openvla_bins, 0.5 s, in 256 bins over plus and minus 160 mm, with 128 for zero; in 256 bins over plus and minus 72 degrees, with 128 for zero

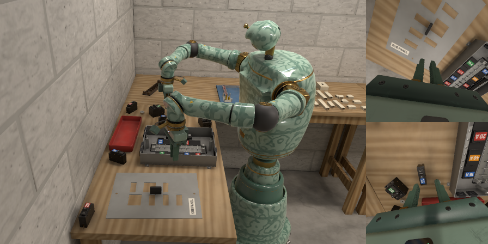R -84 -89 1597, -5 89 46, 17 46 -87, 39. L -32 124 1141, -5 89 46, -36 -45 82, 15. Base. Camera 1661, 4 -88 -47

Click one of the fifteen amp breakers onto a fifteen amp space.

124 141 148 128 136 132 91 128 128 128 128 128 128 34 128 128 128
